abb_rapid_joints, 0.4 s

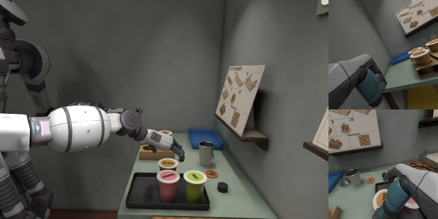R joints 67 51 -69 93 38 -41 94, 831 -222 967, 26 56 -79, 90 -44 -1, 108, tips 21 -6 153, 30 122 154, 6 122 155. L joints -7 32 1 128 -11 -48 49, 564 370 923, 53 7 -85, -81 -27 -53, 0, tips 30 -54 100, 26 -60 154, 8 -55 93. Torso joints 549. Base. Camera 764 -991 1335, 6 97 -22, 100 -6 2
T_ROB_R: MoveAbsJ [66.9,50.6,-69.0,92.7,37.8,-41.0,94.0], vmax, fine, tool0;
T_ROB_R: g_MoveTo 108.0;
T_ROB_R: Set_thumb [21.4,-6.2,153.0];
T_ROB_R: Set_index [29.9,122.0,154.4];
T_ROB_R: Set_middle [5.8,122.5,154.6];
T_ROB_L: MoveAbsJ [-6.5,31.7,1.2,127.6,-10.5,-47.7,49.1], vmax, fine, tool0;
T_ROB_L: g_MoveTo 0.0;
T_ROB_L: Set_thumb [29.8,-54.4,99.8];
T_ROB_L: Set_index [25.8,-59.7,153.6];
T_ROB_L: Set_middle [8.2,-54.7,93.4];
Set_torso [548.9];
Set_base [0.0,0.0,0.0];

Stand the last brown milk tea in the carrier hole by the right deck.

T_ROB_R: MoveAbsJ [64.8,48.7,-69.9,89.3,34.9,-37.9,95.1], vmax, fine, tool0;
T_ROB_R: g_MoveTo 108.1;
T_ROB_R: Set_thumb [21.2,-6.8,152.9];
T_ROB_R: Set_middle [5.8,122.6,154.6];
T_ROB_L: MoveAbsJ [-6.6,31.7,1.2,127.6,-10.5,-47.7,49.1], vmax, fine, tool0;
T_ROB_L: Set_thumb [30.2,-54.6,100.1];
T_ROB_L: Set_index [25.5,-59.4,153.2];
T_ROB_L: Set_middle [8.2,-54.7,93.3];
Set_base [-0.1,0.0,0.0];
